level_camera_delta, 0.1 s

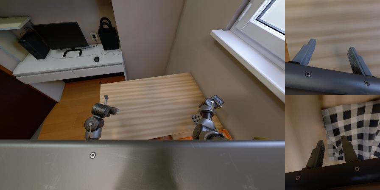R 518 804 306, 1 100 -4, 36 -4 -93, 36. L -234 699 300, 3 91 42, 98 5 -17, 70. Base. Head 0 58. Camera 844, 0 85 53, 100 0 0

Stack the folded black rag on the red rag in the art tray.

R500502500500512500500 L500500500 B500500500
